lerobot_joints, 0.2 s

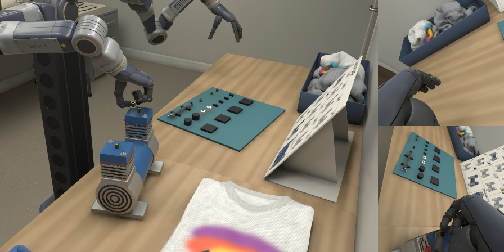R joints 90 87 -85 107 114 -70 -46, 384 -298 976, -1 0 -100, 50 87 -1, 6, tips 19 32 106, 19 61 108, 7 44 75, -9 41 67, -21 40 60. L joints 92 48 -51 116 50 -99 5, 374 447 975, 0 0 -100, -97 -26 0, 96, tips 15 12 123, 21 -106 124, 4 -106 125, -13 -107 122, -28 -104 102. Torso joints 550. Base. Camera 857 -1070 1425, -33 81 -49, 91 40 5
{"right_j1.pos": 89.9, "right_j2.pos": 86.8, "right_j3.pos": -84.6, "right_j4.pos": 107.1, "right_j5.pos": 114.4, "right_j6.pos": -69.6, "right_j7.pos": -46.3, "right_grip.pos": 6, "right_thumb_x.pos": 18.7, "right_thumb_y.pos": 31.5, "right_thumb_z.pos": 105.5, "right_index_x.pos": 18.6, "right_index_y.pos": 60.8, "right_index_z.pos": 107.6, "right_middle_x.pos": 6.8, "right_middle_y.pos": 44.4, "right_middle_z.pos": 74.5, "right_ring_x.pos": -9.5, "right_ring_y.pos": 40.9, "right_ring_z.pos": 66.9, "right_little_x.pos": -20.7, "right_little_y.pos": 40.2, "right_little_z.pos": 60.0, "left_j1.pos": 92.2, "left_j2.pos": 47.7, "left_j3.pos": -50.5, "left_j4.pos": 115.8, "left_j5.pos": 50.3, "left_j6.pos": -98.7, "left_j7.pos": 5.4, "left_grip.pos": 100, "left_thumb_x.pos": 15.1, "left_thumb_y.pos": 12.0, "left_thumb_z.pos": 123.1, "left_index_x.pos": 21.1, "left_index_y.pos": -105.7, "left_index_z.pos": 124.2, "left_middle_x.pos": 4.0, "left_middle_y.pos": -106.2, "left_middle_z.pos": 125.3, "left_ring_x.pos": -12.5, "left_ring_y.pos": -106.9, "left_ring_z.pos": 121.5, "left_little_x.pos": -28.1, "left_little_y.pos": -104.4, "left_little_z.pos": 102.2, "t1.pos": 549.9, "forward.pos": 0.0, "left.pos": 0.0, "turn_left.pos": 0.0}

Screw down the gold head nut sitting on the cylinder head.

{"right_j1.pos": 89.9, "right_j2.pos": 86.8, "right_j3.pos": -84.6, "right_j4.pos": 107.1, "right_j5.pos": 114.3, "right_j6.pos": -69.6, "right_j7.pos": -46.2, "right_grip.pos": 4, "right_thumb_x.pos": 8.7, "right_thumb_y.pos": 33.5, "right_thumb_z.pos": 106.5, "right_index_x.pos": 27.6, "right_index_y.pos": 58.8, "right_index_z.pos": 107.6, "right_middle_x.pos": 6.8, "right_middle_y.pos": 44.7, "right_middle_z.pos": 73.8, "right_ring_x.pos": -9.5, "right_ring_y.pos": 40.9, "right_ring_z.pos": 66.1, "right_little_x.pos": -20.4, "right_little_y.pos": 40.2, "right_little_z.pos": 60.0, "left_j1.pos": 92.1, "left_j2.pos": 47.7, "left_j3.pos": -50.6, "left_j4.pos": 115.7, "left_j5.pos": 50.3, "left_j6.pos": -98.7, "left_j7.pos": 5.4, "left_grip.pos": 100, "left_thumb_x.pos": 15.1, "left_thumb_y.pos": 12.0, "left_thumb_z.pos": 123.1, "left_index_x.pos": 21.1, "left_index_y.pos": -105.7, "left_index_z.pos": 124.2, "left_middle_x.pos": 4.0, "left_middle_y.pos": -106.2, "left_middle_z.pos": 125.3, "left_ring_x.pos": -12.5, "left_ring_y.pos": -106.9, "left_ring_z.pos": 121.5, "left_little_x.pos": -28.1, "left_little_y.pos": -104.4, "left_little_z.pos": 102.2, "t1.pos": 549.9, "forward.pos": 0.0, "left.pos": 0.2, "turn_left.pos": 0.0}
